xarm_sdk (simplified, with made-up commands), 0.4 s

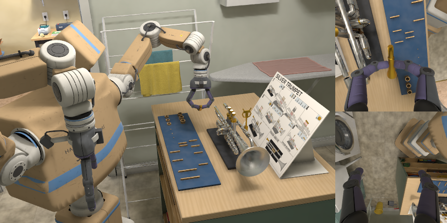R 297 -259 319, 0 0 -100, -57 82 0, 126, tips 0 -74 146, 0 74 147. L 282 510 144, 6 -21 -98, -91 -41 3, 7, tips 0 13 129, 0 -11 129. Base. Camera 728 -716 784, -40 80 -44, 91 42 -6
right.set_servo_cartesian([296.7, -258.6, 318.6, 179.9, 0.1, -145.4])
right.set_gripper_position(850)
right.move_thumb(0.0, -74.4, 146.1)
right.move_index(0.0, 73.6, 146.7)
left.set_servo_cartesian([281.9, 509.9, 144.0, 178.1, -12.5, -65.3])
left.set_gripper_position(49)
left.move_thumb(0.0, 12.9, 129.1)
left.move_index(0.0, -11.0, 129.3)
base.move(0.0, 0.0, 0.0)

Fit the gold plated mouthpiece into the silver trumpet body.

right.set_servo_cartesian([296.7, -258.6, 318.7, 179.8, 0.1, -145.4])
left.set_servo_cartesian([293.3, 619.4, 139.7, 185.7, 4.2, -59.2])
left.set_gripper_position(0)
left.move_thumb(0.0, 1.8, 122.1)
left.move_index(0.0, 6.6, 118.5)
